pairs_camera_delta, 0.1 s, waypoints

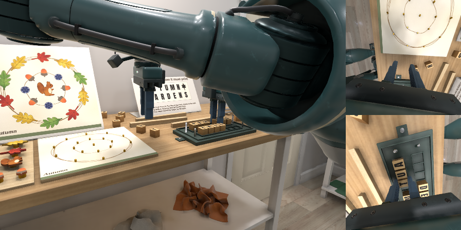R 147 17 756, -2 98 22, 52 20 -83, 23. L -70 -7 600, -3 97 25, -37 -24 90, 32. Base. Camera 234, 2 -97 -25

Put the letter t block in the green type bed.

R: position x=-1 y=+2 z=+1 rotation rx=+2.4 ry=+0.1 rz=-0.2 grip=-23 | L: position x=+0 y=+0 z=+0 rotation rx=+0.1 ry=+0.4 rz=-0.1 | base forward=+0 left=+0 turn_left=+0.0
